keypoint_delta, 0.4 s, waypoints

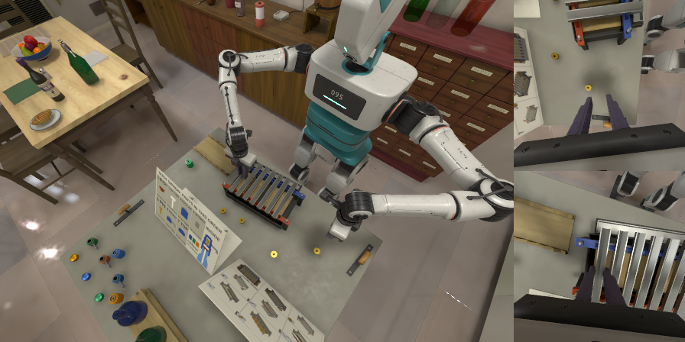R -104 857 487, -2 100 -5, 84 -1 -55, 21. L 238 794 207, -1 100 0, 55 0 84, 33. Base. Camera 986, -4 86 51, 100 5 0

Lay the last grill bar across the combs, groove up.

R500500500487500508513500492 L499500500503500500502500500 B500500500
